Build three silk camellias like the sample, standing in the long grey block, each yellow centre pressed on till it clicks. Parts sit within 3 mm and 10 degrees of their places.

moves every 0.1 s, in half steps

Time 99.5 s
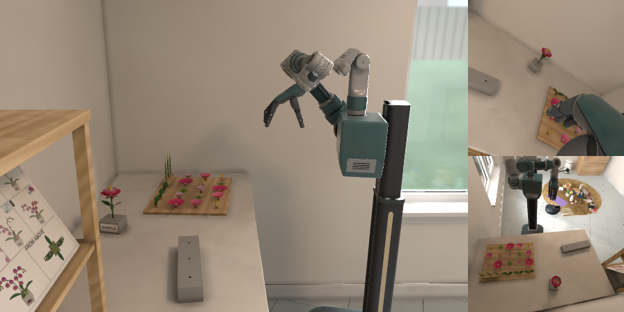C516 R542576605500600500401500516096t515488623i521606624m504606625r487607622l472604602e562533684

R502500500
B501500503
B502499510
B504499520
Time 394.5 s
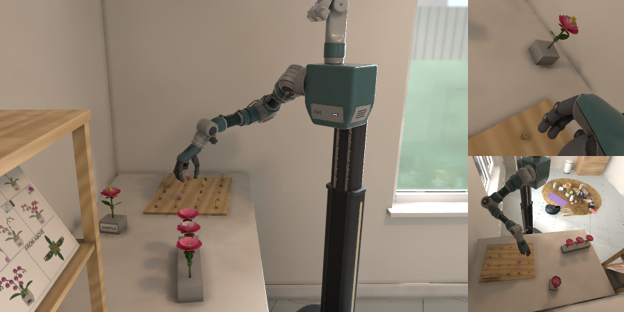C516 R451649678503600504410505457044t515517625i524576626m506577626r490540566l478539559e536588736

R491516604500524502500
R489516603500524502500
R489516603500522502500
R489516603500520504500
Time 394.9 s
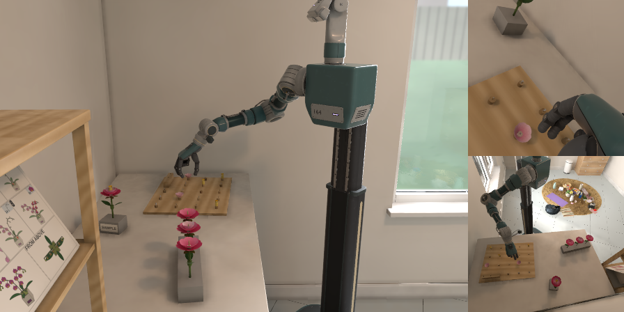C516 R449653701503600502404503474044t515517625i524576626m506577626r490540566l478539559e545588739

R489518603500520504500e517492508
R489516603500520502500e510494505
R488514605500520502500e509516493
R488514605500520502500e503522488
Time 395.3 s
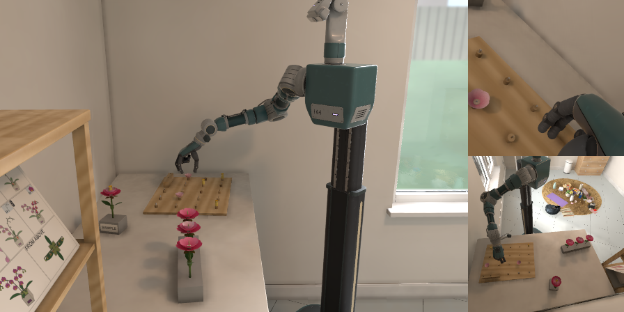C516 R446656724501600501401501489044t515517625i524576626m506577626r490540566l478539559e549588739

R489516603500518502500
R489516603500514502500
R489516601500512502500
R487518595500512502500
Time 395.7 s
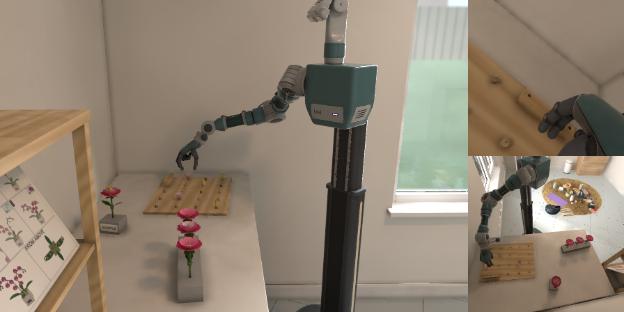C516 R444660748501600500400501500044t515517625i524576626m506577626r490540566l478539559e546589738

R489524573502510502500
R496530542
R499526514
R500512502
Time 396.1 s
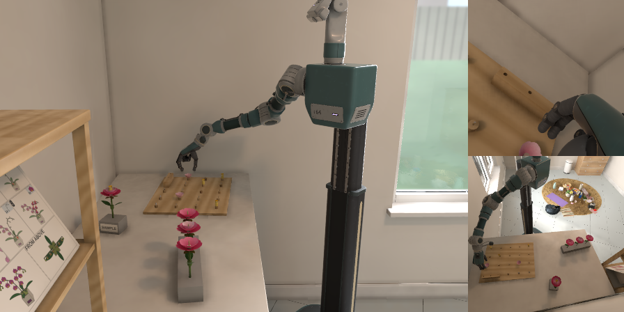C516 R442666759500600500400500504044t515517625i524576626m506577626r490540566l478539559e541591736

hold
R502498496500500500500
hold
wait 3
R501498494
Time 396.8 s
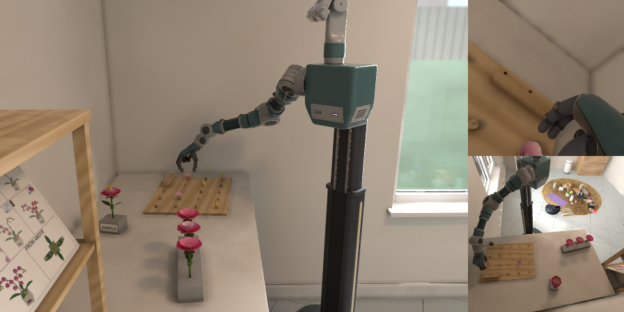C516 R442667759500600500400500504044t515517625i524576626m506577626r490540566l478539559e541592735

hold
hold
hold
R504514496
R506528499
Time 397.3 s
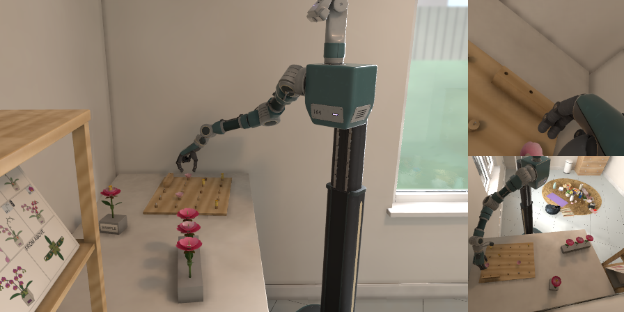C516 R442668758500600500400500504044t515517625i524576626m506577626r490540566l478539559e540592735

R504530498
R500522496
R502510496
R502502498
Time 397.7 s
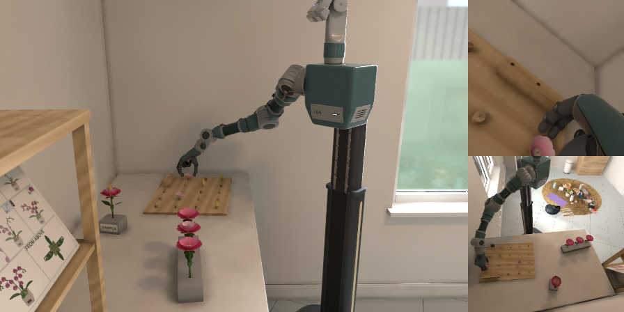C516 R443673758500600500400500504044t515517625i524576626m506577626r490540566l478539559e539595733

R502498498
hold
Rt500503500i500497500m500496500
Rt500506500i500495500m500494500
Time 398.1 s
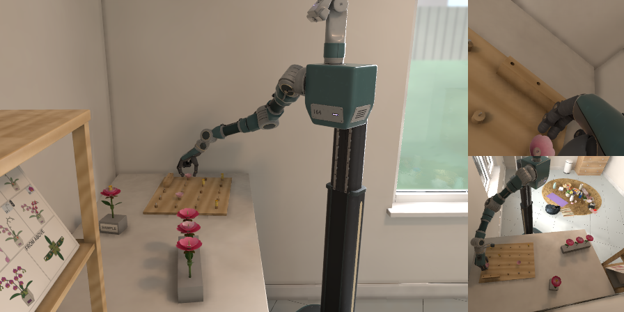C516 R443674758500600500400500504041t515518625i524574626m506575626r490540566l478539559e539595733

Ri500495500m500494500
Rt500505500i500495500m500494500
Rt500501500i500499500m500498500
Rt501505499i499497500m500497499r500500499l501500499
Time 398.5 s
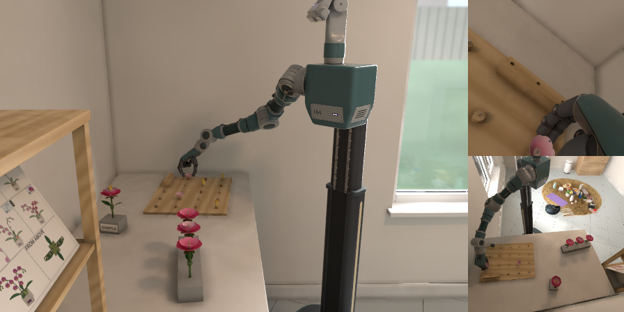C516 R443674758500600500400500504032t515522625i524570626m506570626r490540566l478539559e539595733

Rt501509498i499496499m500496498r500500497l501500497
hold
Rt500508499i500494499m500495499r500500497
Rr500500497l501501497
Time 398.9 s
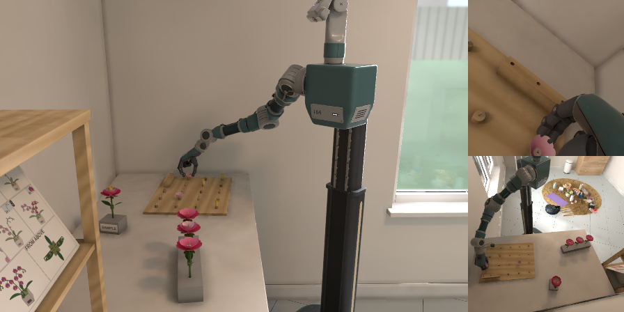C516 R443674758500600500400500504029t515524624i524569626m506568625r490540562l479539557e539595733

hold
R502496496t500508498r500500497
R502486496t500507498i499496499m500497499r500501497l500500498
R502474496t501506499i499497499m500498499
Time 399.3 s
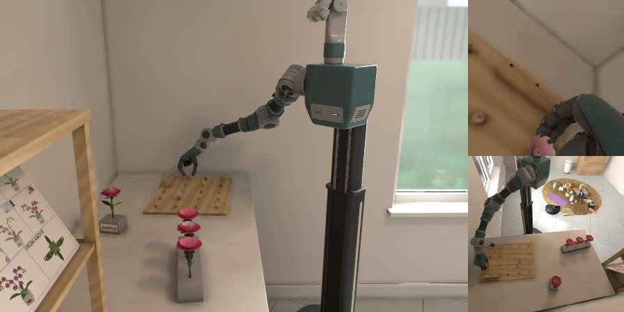C516 R443672758500600500400500504029t515524624i524569626m506568626r490541559l479540553e539594733

R503460490t501505499l500501499
R504452476t501507499i500496499m500497499r500501499
R509458443t501508498m500496499l500501499
R512472409t501509498r500501499
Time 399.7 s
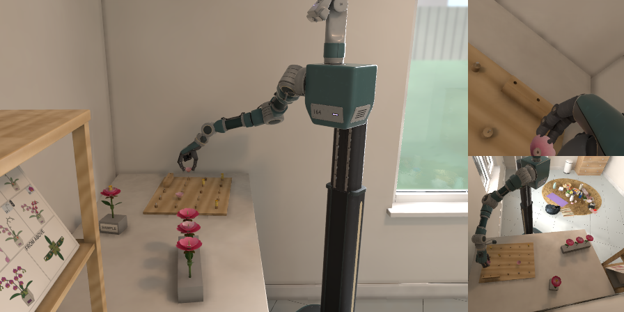C516 R444663750500600500400500504029t515524624i524569625m506568625r490542558l478541552e545590737

R514480391500498498500i499495499r500501499l500501499
R512482387r500501499
R512480387500498500500
R512480387498496500500
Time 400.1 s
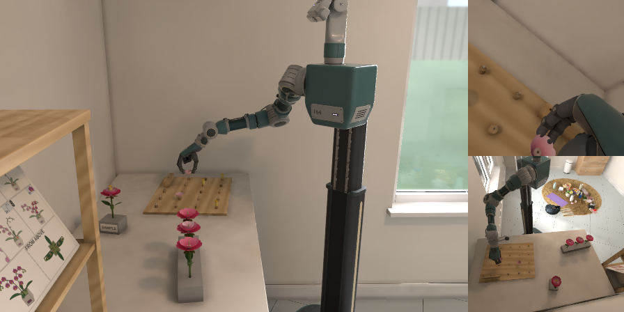C516 R446659726500600501400500503029t515525624i524569625m506568625r490543557l478542552e551593736

R514482389
R512480389500496500500
R514480389
R514480389500496500500
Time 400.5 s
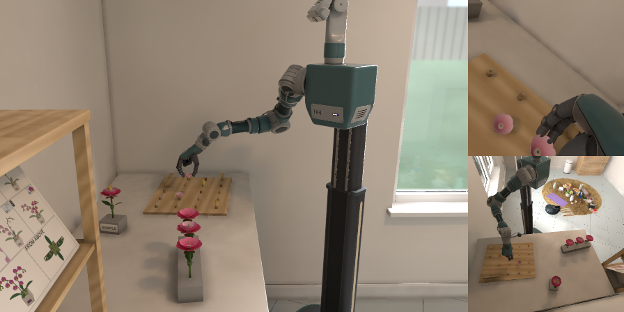C516 R449655702499600501400499500029t515525624i524569625m506568625r490543557l478542552e551599732

R512482389
R512482391500496498500
R514480391500496498500
R514480391498496500500
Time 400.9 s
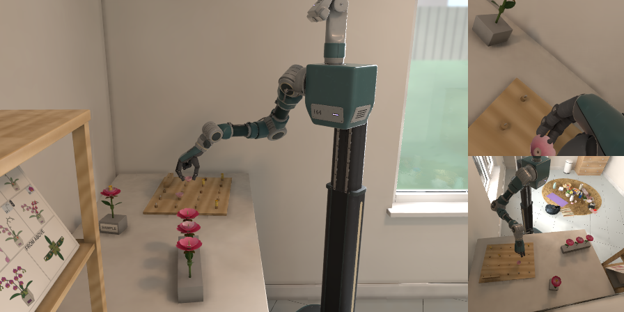C516 R451650678500600501400500498029t515525624i524569625m506568625r490543557l478542552e546605726

R514482389498496500500e457522464
R512482391500496500500
R512480391500496500500
R512480391500496500500
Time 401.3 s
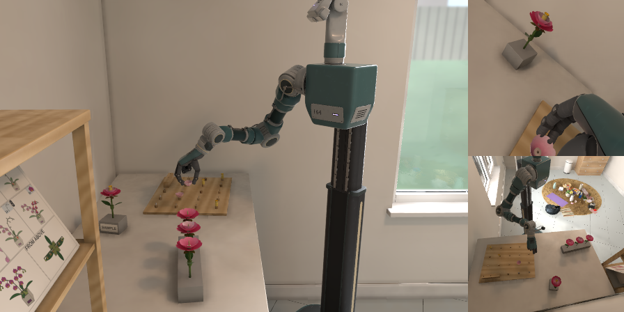C516 R453647654500600500400500495029t515525624i524569625m506568625r490543557l478542552e536611716

R514480391500496500500
R514480393
R514480393500496500500
R512480393
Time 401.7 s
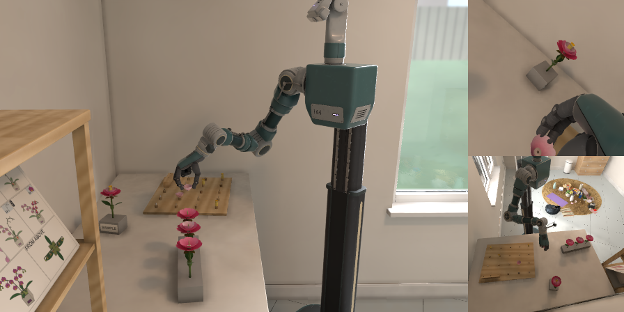C516 R456642630500600501400500492029t515525624i524569625m506568625r490543557l478542552e527617700

R514480393498496500500
R514480391
R514482393500498500500
R512480393500498500500
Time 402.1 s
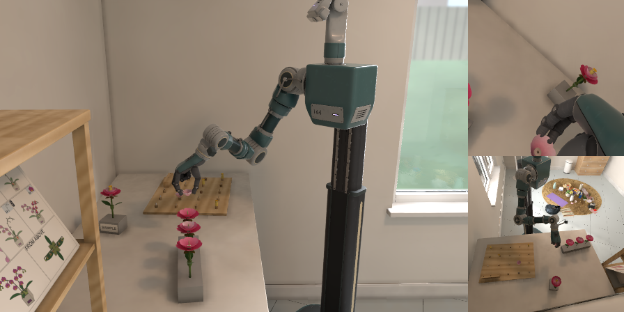C516 R458638606500600501400500490029t515525624i524569625m506568625r490543557l478542552e520621680

R512480393
R514480393500498500500e476490405
R514480395500496500500
R513482403
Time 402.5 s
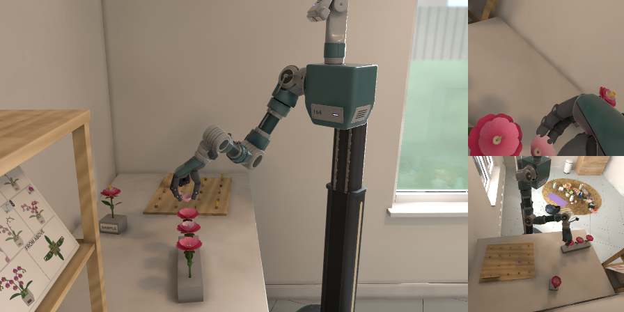C516 R460634583500600501401500488029t515525624i524569625m506568625r490543557l478542552e515619659

R511492425
R508500453
R504502478
hold
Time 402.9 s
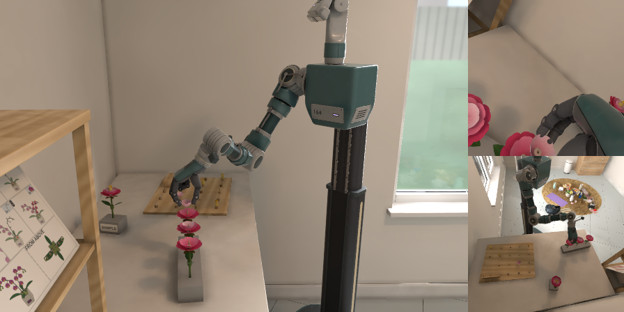C516 R461634573500600501401500488029t515525624i524569625m506568625r490543557l478542552e515617649

hold
R504498500
Rt500508499r499501499l500500499
hold
R504500500
